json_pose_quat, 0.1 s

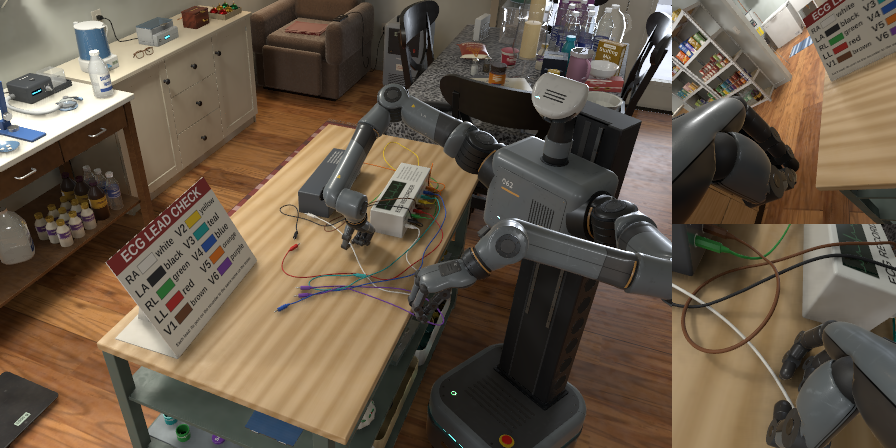R 375 -417 9, 27 -13 -95, -95 -21 -24, 11, tips 17 27 107, 26 65 108, 6 44 75, -13 40 67. L 615 139 296, 17 -10 -98, -83 52 -19, 0, tips 16 -41 122, 24 -52 125, 6 -51 125, -13 -52 121. Base. Camera 1285 767 1129, -48 -67 -57, -81 59 0
{"right": {"position": [0.375, -0.417, 0.009], "rotation": [0.033, -0.763, 0.628, -0.148], "gripper": 0.011, "thumb": [0.017, 0.027, 0.107], "index": [0.026, 0.065, 0.108], "middle": [0.006, 0.044, 0.075], "ring": [-0.013, 0.040, 0.067]}, "left": {"position": [0.615, 0.139, 0.296], "rotation": [0.050, -0.485, 0.869, -0.084], "gripper": 0.000, "thumb": [0.016, -0.041, 0.122], "index": [0.024, -0.052, 0.125], "middle": [0.006, -0.051, 0.125], "ring": [-0.013, -0.052, 0.121]}, "base": [0.000, 0.000, 0.000]}

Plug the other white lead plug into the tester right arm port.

{"right": {"position": [0.376, -0.417, 0.004], "index": [0.026, 0.065, 0.109], "middle": [0.006, 0.044, 0.074], "ring": [-0.013, 0.040, 0.066]}, "left": {"thumb": [0.016, -0.042, 0.121], "index": [0.024, -0.050, 0.125], "middle": [0.006, -0.050, 0.124]}}
